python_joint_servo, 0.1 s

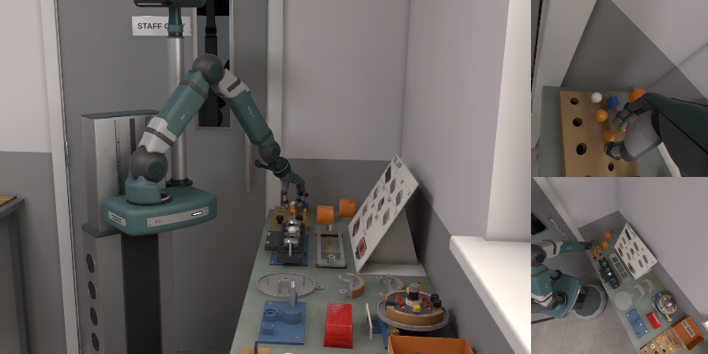R joints -85 30 116 -3 0, 93 544 43, 0 0 -100, 9 100 -1, 31, tips 15 24 124, 24 70 125, 7 70 125. Torso joints 644. Base. Camera 1625 -812 627, -76 61 -23, 62 78 1
arm.servo_j([-1.482, 0.527, 2.021, -0.047, 0.002])
arm.gripper.move(0.031)
arm.move_thumb(0.015, 0.024, 0.124)
arm.move_index(0.024, 0.070, 0.125)
arm.move_middle(0.007, 0.070, 0.125)
torso.move(0.644)
base.move(0.000, 0.000, 0.000)

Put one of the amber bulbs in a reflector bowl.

arm.servo_j([-1.483, 0.562, 2.023, -0.085, 0.003])
arm.move_thumb(0.015, 0.023, 0.124)
